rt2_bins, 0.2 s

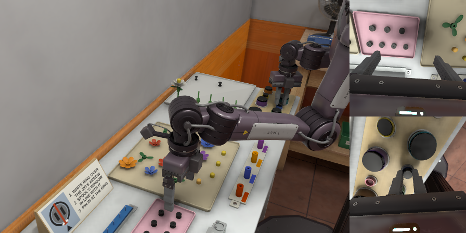R 258 -207 48, 0 0 -100, -87 -49 0, 19. L 380 481 91, 0 0 -100, 0 -100 0, 110. Base. Camera 149 1059 662, 35 -79 -51, -90 -43 5

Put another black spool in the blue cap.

0 128 129 124 128 128 128 220 128 128 128 128 128 128 0 128 128 128
